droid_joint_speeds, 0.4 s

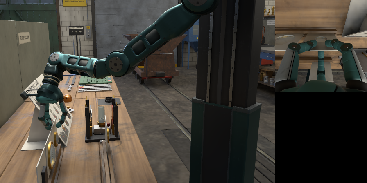R joints 67 46 50 40 -95 94, 357 -463 152, 0 0 -100, -92 -40 0, 26, tips 0 -21 153, 18 11 153, -18 10 153. Torso joints 786. Base. Camera 840 472 517, -69 -68 -23, -70 72 -1

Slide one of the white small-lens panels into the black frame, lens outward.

[0.00, 0.00, 0.00, 0.00, 0.00, 0.00, 0.95, 0.000, 0.017, 0.000, -0.016, -0.008, 0.000, 0.017, -0.009, -0.001, 0.000, 0.000, 0.000, 0.000]
